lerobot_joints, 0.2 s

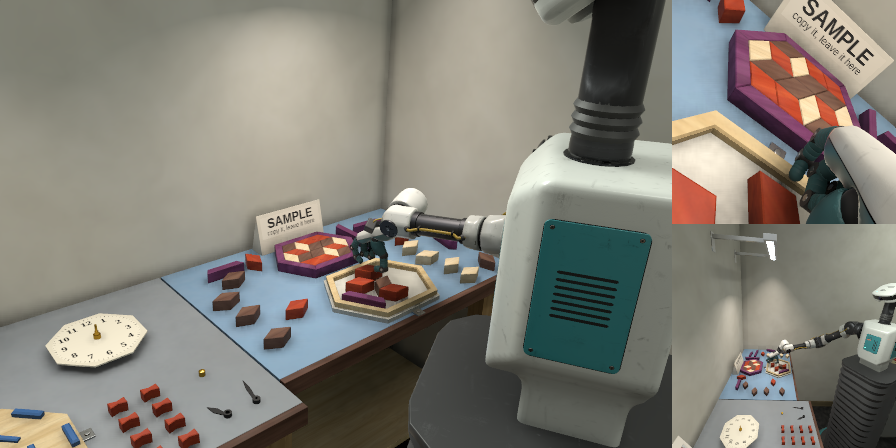R joints 4 52 74 39 -48 21, 428 -628 38, 0 0 -100, 88 -47 0, 28, tips 16 17 107, 16 77 108, 6 44 73, -10 40 62, -21 39 58. Torso joints 446. Base. Camera 30 646 730, 33 -86 -39, -93 -37 2
{"j1.pos": 3.8, "j2.pos": 51.5, "j3.pos": 73.9, "j4.pos": 39.3, "j5.pos": -48.4, "j6.pos": 20.8, "grip.pos": 29, "thumb_x.pos": 16.1, "thumb_y.pos": 17.2, "thumb_z.pos": 106.5, "index_x.pos": 16.3, "index_y.pos": 76.8, "index_z.pos": 107.9, "middle_x.pos": 6.5, "middle_y.pos": 43.6, "middle_z.pos": 72.6, "ring_x.pos": -9.6, "ring_y.pos": 40.2, "ring_z.pos": 62.2, "little_x.pos": -21.2, "little_y.pos": 39.0, "little_z.pos": 57.9, "t1.pos": 445.6, "forward.pos": 0.0, "left.pos": 0.0, "turn_left.pos": 0.0}

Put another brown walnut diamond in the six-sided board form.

{"j1.pos": 1.7, "j2.pos": 52.4, "j3.pos": 79.8, "j4.pos": 38.6, "j5.pos": -50.6, "j6.pos": 23.5, "grip.pos": 31, "thumb_x.pos": 16.8, "thumb_y.pos": 16.5, "thumb_z.pos": 106.8, "index_x.pos": 16.2, "index_y.pos": 77.8, "index_z.pos": 107.8, "middle_x.pos": 6.5, "middle_y.pos": 43.6, "middle_z.pos": 73.1, "ring_x.pos": -9.6, "ring_y.pos": 40.3, "ring_z.pos": 63.8, "little_x.pos": -20.8, "little_y.pos": 38.6, "little_z.pos": 59.2, "t1.pos": 445.7, "forward.pos": 0.1, "left.pos": -0.1, "turn_left.pos": 0.0}
